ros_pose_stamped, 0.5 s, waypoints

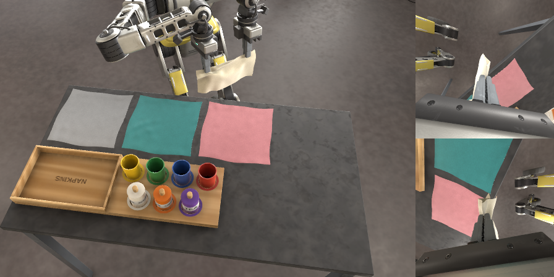R 370 -114 167, 18 1 -98, -98 -5 -18, 2. L 362 53 167, 17 0 -99, 98 5 17, 2. Base. Camera 1162 -480 1003, -51 24 -82, 43 90 0
right_pose: {position: {x: 0.3704, y: -0.1143, z: 0.1673}, orientation: {x: -0.720, y: 0.688, z: -0.062, w: 0.066}}
right_gripper: {position: 0.0019}
left_pose: {position: {x: 0.3625, y: 0.0529, z: 0.1671}, orientation: {x: 0.686, y: 0.722, z: 0.059, w: 0.060}}
left_gripper: {position: 0.0019}
base: {forward: 0.0000, left: 0.0000, turn_left: 0.000}

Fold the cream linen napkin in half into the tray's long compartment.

right_pose: {position: {x: 0.3713, y: -0.1157, z: 0.1665}, orientation: {x: -0.720, y: 0.688, z: -0.061, w: 0.065}}
right_gripper: {position: 0.0018}
left_pose: {position: {x: 0.3638, y: 0.0525, z: 0.1661}, orientation: {x: 0.686, y: 0.723, z: 0.058, w: 0.059}}
left_gripper: {position: 0.0022}
base: {forward: 0.0012, left: 0.0001, turn_left: -0.069}
